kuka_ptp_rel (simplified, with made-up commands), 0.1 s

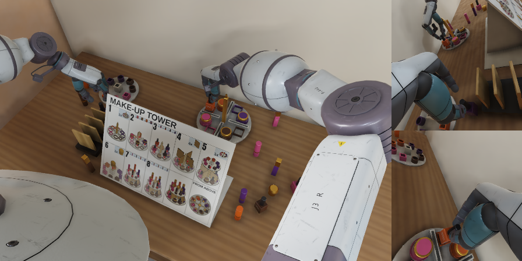R joints 121 13 -124 73 100 -23 12, 863 110 98, 2 3 -100, 67 74 4, 2, tips 22 42 153, 25 71 155, 9 56 79. L joints 118 74 -114 86 134 -51 -73, 678 489 108, 2 -5 -100, -45 89 -5, 18, tips 22 -31 153, 23 -85 154, 9 -55 93. Torso joints 471. Base. Camera 134 -163 923, 54 25 -80, 40 -91 -1

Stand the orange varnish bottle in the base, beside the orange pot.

R: PTP_REL {A1 -0.19, A2 -0.06, A3 -0.06, A4 -0.07, A5 -0.22, A6 0.14, A7 0.15}
R: GRIP(0.0)
L: GRIP(18.4)
